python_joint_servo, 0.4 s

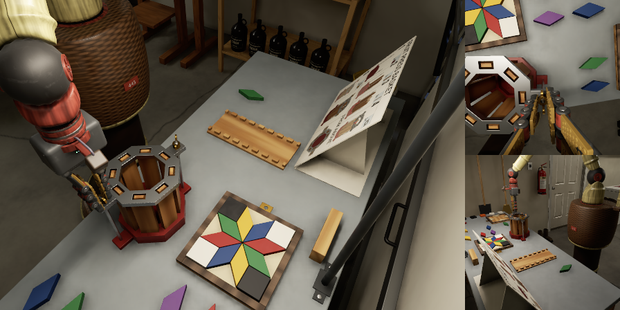R joints 39 26 31 81 1 42 147, 519 -387 197, 0 0 -100, -11 -99 -1, 14. Torso joints 356. Base. Camera 908 -548 719, -33 57 -75, 84 53 3
arm.servo_j([0.674, 0.456, 0.534, 1.413, 0.010, 0.733, 2.572])
arm.gripper.move(0.014)
torso.move(0.356)
base.move(0.000, 0.000, 0.000)

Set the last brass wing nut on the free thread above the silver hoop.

arm.servo_j([0.672, 0.456, 0.537, 1.416, 0.008, 0.726, 2.952])
arm.gripper.move(0.048)
